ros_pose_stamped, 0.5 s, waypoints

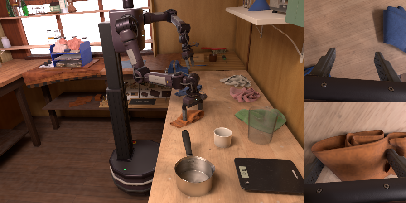R 455 -448 898, 0 0 -100, -72 -69 0, 110. L 465 113 1022, 24 -11 -96, -42 -91 0, 68. Base. Camera 407 -1584 1514, -14 90 -42, 99 12 -7
right_pose: {position: {x: 0.4548, y: -0.4485, z: 0.8977}, orientation: {x: -0.920, y: 0.391, z: 0.000, w: 0.000}}
right_gripper: {position: 0.1099}
left_pose: {position: {x: 0.4653, y: 0.1127, z: 1.0215}, orientation: {x: 0.968, y: -0.214, z: 0.130, w: 0.030}}
left_gripper: {position: 0.0683}
base: {forward: 0.0000, left: 0.0000, turn_left: 0.000}

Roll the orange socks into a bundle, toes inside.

right_pose: {position: {x: 0.4540, y: -0.4479, z: 0.8942}, orientation: {x: -0.920, y: 0.391, z: 0.001, w: 0.001}}
right_gripper: {position: 0.0988}
left_pose: {position: {x: 0.4654, y: 0.1125, z: 1.0214}, orientation: {x: 0.968, y: -0.214, z: 0.129, w: 0.030}}
base: {forward: 0.0000, left: 0.0001, turn_left: 0.000}
